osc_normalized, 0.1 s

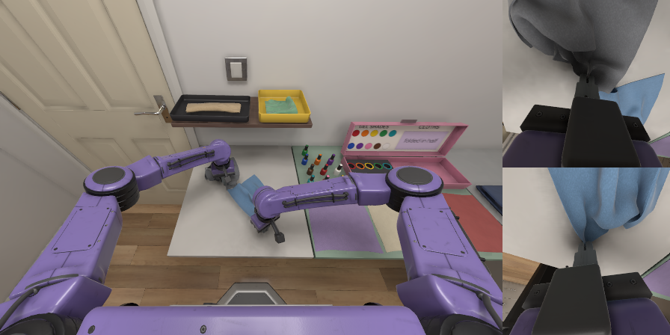R 367 -50 28, 0 0 -100, 57 -82 0, 2. L 588 120 23, 0 0 -100, 17 -99 0, 2. Base. Head 0 50. Camera 127 0 678, 64 0 -77, 0 -100 0

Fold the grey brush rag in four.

[0.000, 0.000, 0.000, 0.000, 0.000, 0.000, 0.95, -0.014, -0.014, 0.002, 0.000, 0.000, 0.000, 0.97, 0.000, 0.000, 0.000, 0.000, 0.000]
